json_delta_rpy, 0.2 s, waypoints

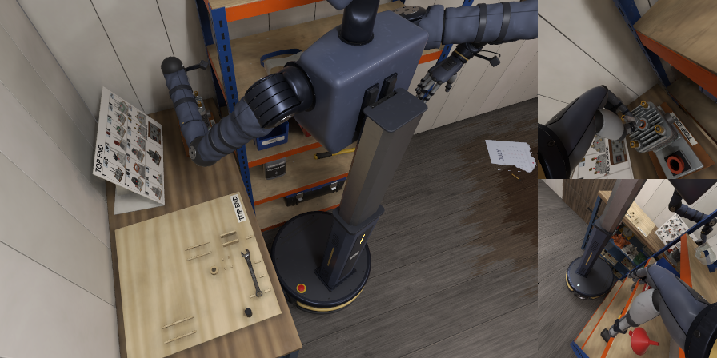R 17 -467 242, 0 0 -100, 13 99 0, 96, tips 15 -12 123, 21 106 124, 4 106 125, -13 107 122, -28 104 102. L 617 252 227, 0 0 -100, -94 34 0, 1, tips 16 -34 124, 16 -56 126, 7 -45 63, -10 -43 56, -22 -42 51. Base. Camera -417 558 1135, 47 -30 -83, -58 -81 -4

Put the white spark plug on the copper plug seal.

{"right": {"position": {"x": 0.1, "y": -0.5, "z": 0.1}, "rotation": {"roll": 0.1, "pitch": 0.0, "yaw": 0.2}, "thumb": {"thumb_x": 0.0, "thumb_y": 0.1, "thumb_z": 0.0}, "index": {"index_x": 0.0, "index_y": -0.1, "index_z": 0.0}, "middle": {"middle_x": 0.0, "middle_y": -0.1, "middle_z": 0.0}, "ring": {"ring_x": 0.0, "ring_y": -0.1, "ring_z": 0.0}}, "left": {"position": {"x": 0.1, "y": -0.1, "z": -5.1}, "rotation": {"roll": 0.3, "pitch": 0.0, "yaw": 0.0}, "grip": 0.00, "thumb": {"thumb_x": 2.1, "thumb_y": -13.9, "thumb_z": -4.3}, "index": {"index_x": 2.2, "index_y": 12.5, "index_z": -5.4}, "middle": {"middle_x": 0.0, "middle_y": 0.0, "middle_z": -0.2}, "ring": {"ring_x": -0.1, "ring_y": -0.2, "ring_z": -0.1}, "little": {"little_x": 0.9, "little_y": 1.4, "little_z": 1.0}}, "base": {"forward": 1.1, "left": 0.0, "turn_left": 0.0}}
